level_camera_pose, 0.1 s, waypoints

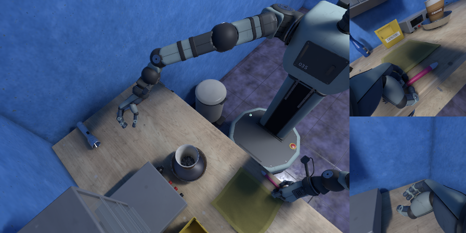R -233 692 335, 2 57 -82, -100 2 -1, 24, tips 12 21 104, 17 58 105, 4 58 105, -11 58 102. L 328 898 133, -24 93 30, 80 1 60, 12, tips 14 -22 89, 15 -57 91, 5 -37 63, -8 -33 55. Camera 896, -8 88 46, 100 9 0
R442673334502557418400502499024t500500500i500500500m500500500r500500500 L582725283476593530580501560012t500500500i500500500m500500500r500500500

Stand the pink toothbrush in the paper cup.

R441673334503558418400503498024m500499500 L582725284476592530580501561006t500496501i500504500m500501500
